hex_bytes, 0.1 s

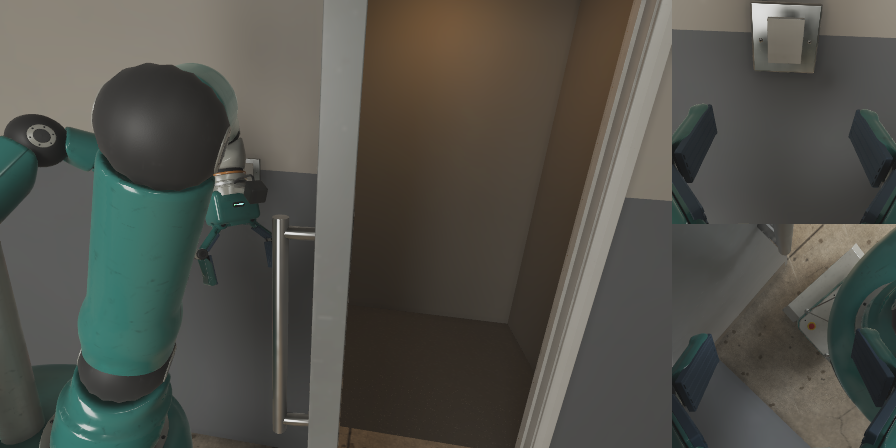R -129 253 506, 23 94 -26, -75 0 -67, 96. L -305 226 1040, 14 -1 99, 99 0 -14, 96. Camera 1400, 2 30 95, 100 -5 0

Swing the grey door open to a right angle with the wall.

done
